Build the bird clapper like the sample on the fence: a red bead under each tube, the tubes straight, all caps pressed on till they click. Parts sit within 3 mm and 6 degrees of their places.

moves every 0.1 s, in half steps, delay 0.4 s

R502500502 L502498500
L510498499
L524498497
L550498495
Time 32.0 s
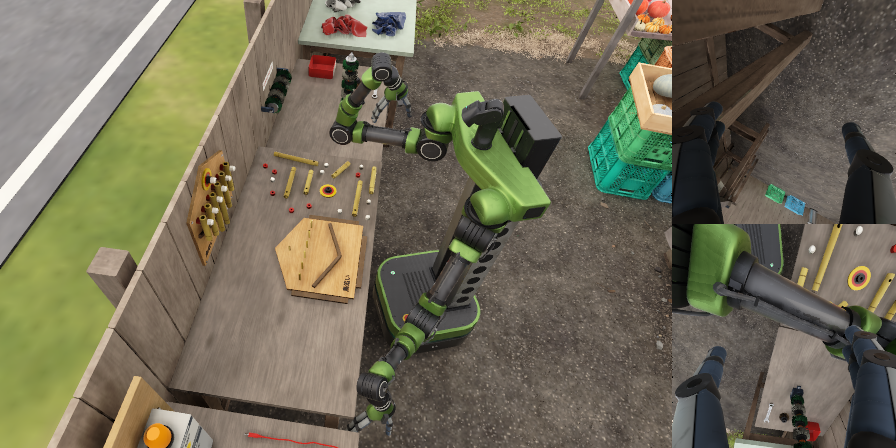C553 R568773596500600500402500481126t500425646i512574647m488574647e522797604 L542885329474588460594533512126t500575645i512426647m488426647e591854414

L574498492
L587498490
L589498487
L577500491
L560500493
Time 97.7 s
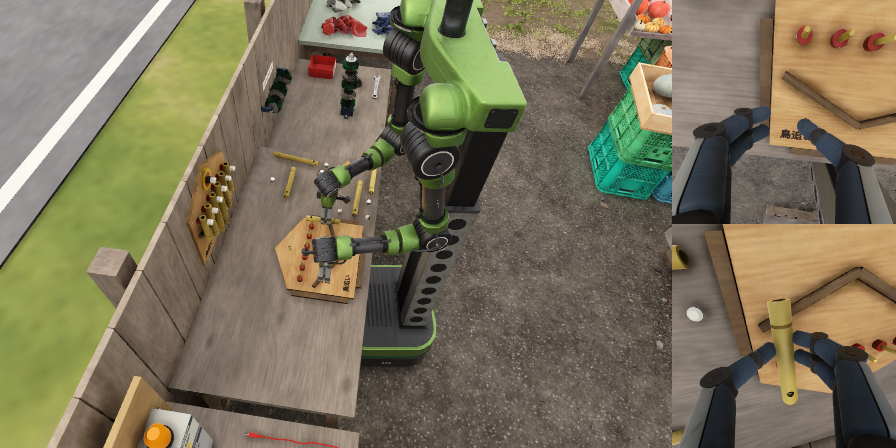C553 R505837514497598482485482403016t500484645i512517646m488517646e570772562 L504829447499600494515506599029t500523646i512477647m488477647e587770450

R502520500
R502528500
R502534500
R502536502t500506498i500494498m500494498
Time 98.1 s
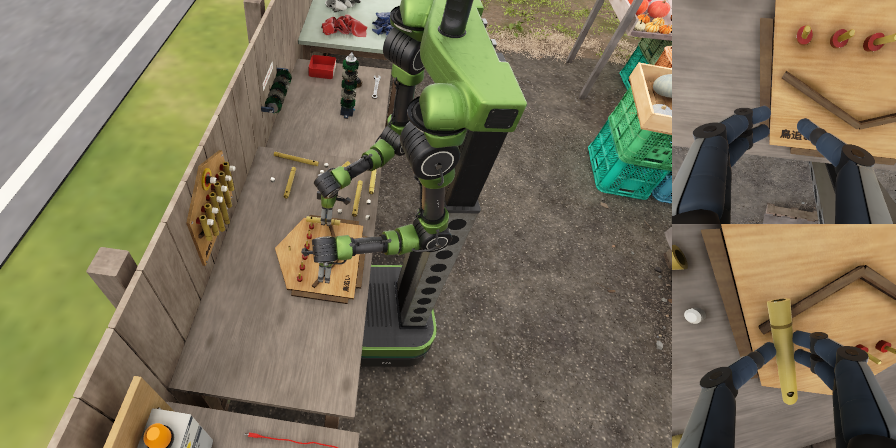C553 R505839514497598482485482403016t500484645i512517646m488517646e570772562 L504829447499600494515506599029t500523646i512477647m488477647e586770450

R500526500t500502499i500498499m500498499
R500516500t500499500i500501500m500501500
R500506500t500498500i500502500m500502500
R502500500498500500500t500498500i500502500m500503500 L503500504
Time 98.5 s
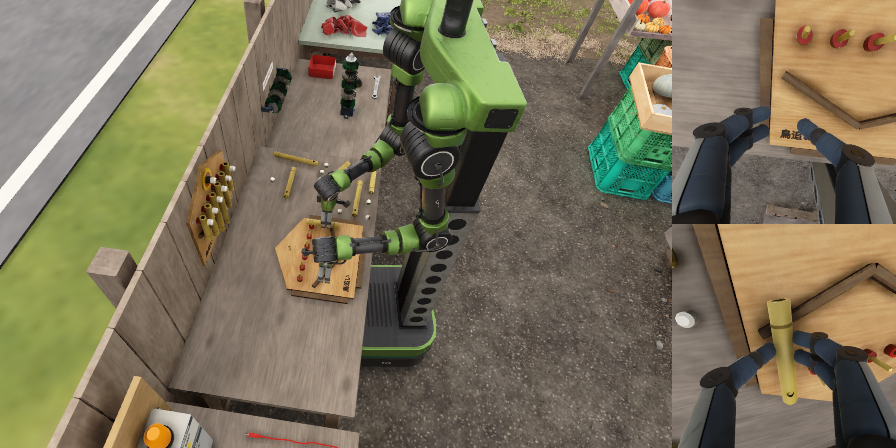C553 R505843514497598482485482403016t500484645i512517646m488517646e570772561 L504829447499600494515506599029t500523646i512477647m488477647e586770450

R502490502492500501500m500502500 L503500520
R503478504484500502500t500496500i500503500m500503500 L502500544
R500446516480500503500t500496500i500503500 L502500585
R497418535480502503500 L503502623
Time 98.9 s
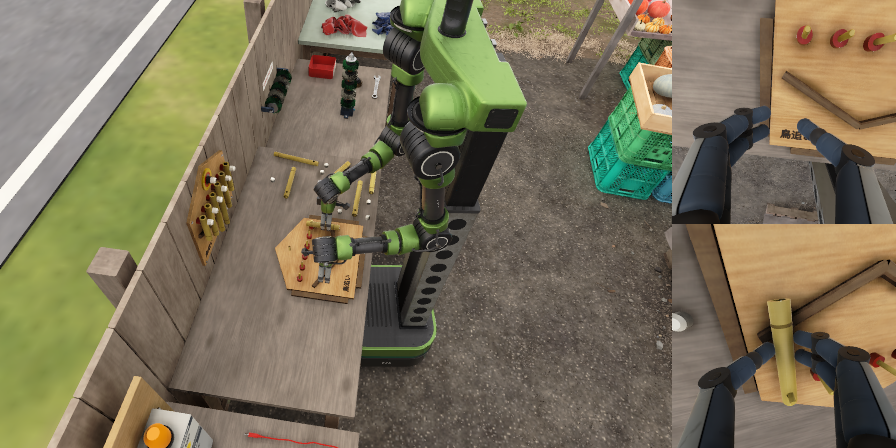C553 R505846514497598482485482403020t500482645i512519646m488519646e569772561 L504829447499600494515506599029t500523646i512477647m488477647e587770450

R489418576488502504500t500498500 L505502651
R482438616496504503500i500501500 L505502665
R481466646510506499500m500501500 L507502673
R481482660518506497500 L505502675
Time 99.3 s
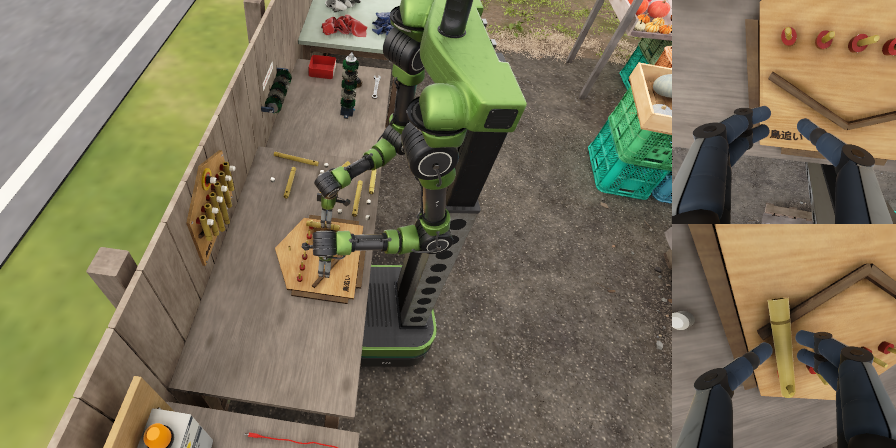C553 R505841515497597475485474405027t500478645i512522646m488522646e572772563 L504830455499600493515507599029t500523646i512477647m488477647e588770448

R487490665516508498500 L505504675
R494494669504508499500 L505504673504500499500
R503496663486508504500 L506502667
R508498656473508508500 L507502659
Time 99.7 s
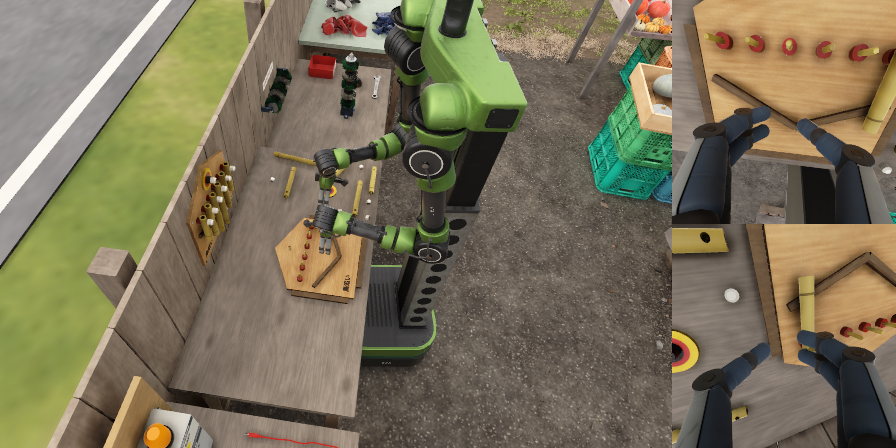C553 R502832533495596473483472405029t500476645i512523646m488523646e581771564 L505830481499600493515508599029t500523646i512477647m488477647e585770440

R514496656469508510500 L506502657
R521496659475508508500 L505502661504500499500
R529496663492508503500 L504502669
R535494663516508498500 L505502673
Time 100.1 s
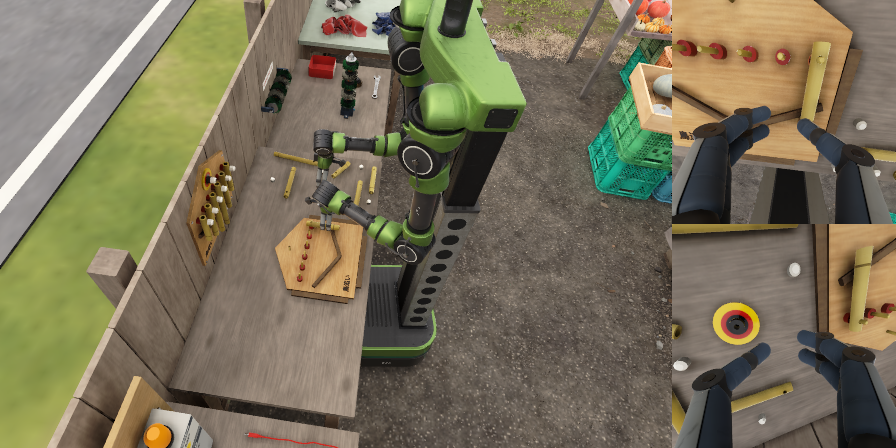C553 R500831559495596472479472406029t500476645i512523646m488523646e586770557 L505831508499600493515507599029t500523646i512477647m488477647e572772440

R539494648533506491500 L505508673
R540494626541504488500 L506516669
R534496594539502488500 L505532651504500501500
R525496563531502492500 L505550622
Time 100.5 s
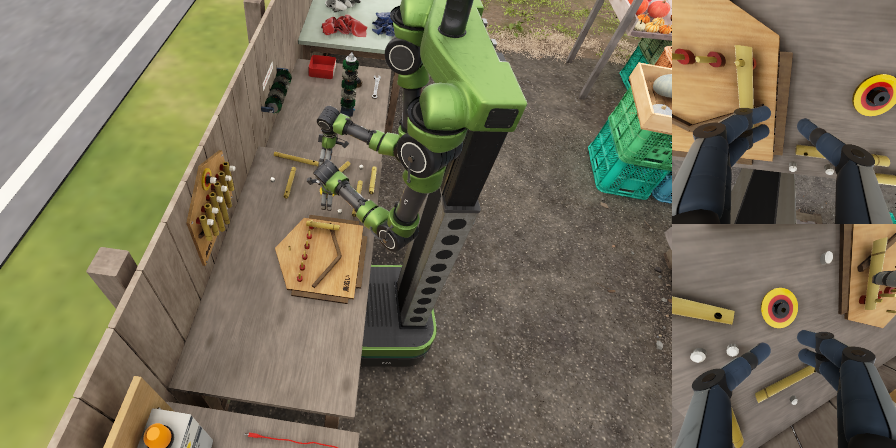C553 R503830584490591461476459412029t500476645i512523646m488523646e581771547 L506832534499600494516506599029t500523646i512477647m488477647e560772451

R513496536521500495500 L504560584
R506496515514500496500 L501558546
L501544520
hold
